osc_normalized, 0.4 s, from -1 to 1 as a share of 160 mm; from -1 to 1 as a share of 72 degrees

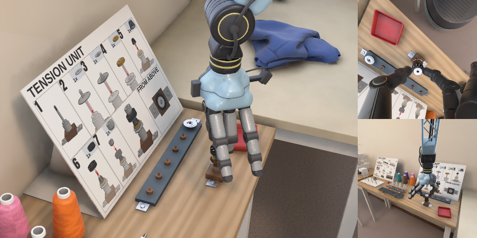R 615 -80 98, 0 0 -100, -48 88 0, 25, tips 0 -26 176, 30 125 157, 0 23 178, -30 123 159. Camera 532 808 778, 15 -80 -58, -98 -20 2

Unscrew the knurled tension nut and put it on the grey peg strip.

[-0.004, -0.003, 0.002, 0.002, -0.001, -0.521, 0.79, 0.000, 0.031, 0.000, 0.000, 0.000, 0.000, 0.000, -0.021, 0.001, 0.000, 0.000, 0.000]
